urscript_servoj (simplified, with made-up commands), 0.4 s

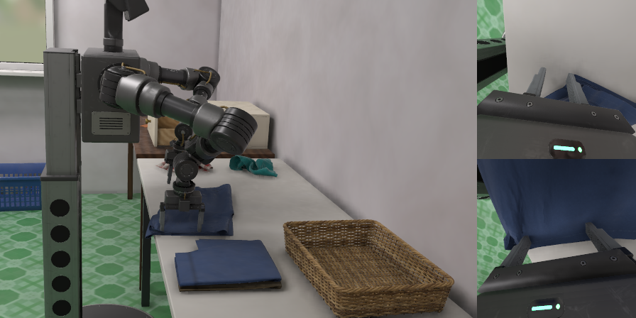R joints 79 41 -127 140 -59 -37 -90, 263 -255 18, -2 9 -100, 100 0 -2, 108. L joints 85 23 -123 133 -64 -19 108, 293 192 37, -14 1 -99, 99 4 -14, 41. Torso joints 731. Base. Camera 51 -1882 666, 22 94 -24, 97 -22 6
right: servoj([1.3834, 0.7082, -2.2110, 2.4494, -1.0247, -0.6460, -1.5750])
right: rq_move(5)
left: servoj([1.4922, 0.4006, -2.1470, 2.3246, -1.1184, -0.3235, 1.8772])
left: rq_move(159)
set_torso([0.731])
set_base([0.000, 0.000, 0.0000])

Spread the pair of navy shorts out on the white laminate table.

right: servoj([1.3959, 0.6528, -2.2248, 2.4368, -1.0615, -0.6206, -1.5041])
right: rq_move(4)
left: servoj([1.4928, 0.3998, -2.1466, 2.3235, -1.1186, -0.3217, 1.8774])
set_base([0.000, 0.000, 0.0001])
